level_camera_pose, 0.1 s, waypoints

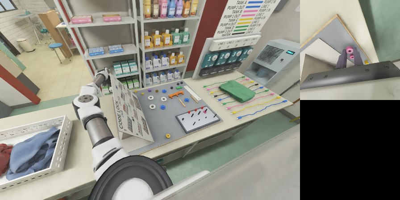R -242 593 616, 35 94 1, 0 -1 100, 20. Base. Camera 630, 0 73 68, 100 0 0
R439648404535594501500499600020 B500500500

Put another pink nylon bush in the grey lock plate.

R442633411543589513510481598011
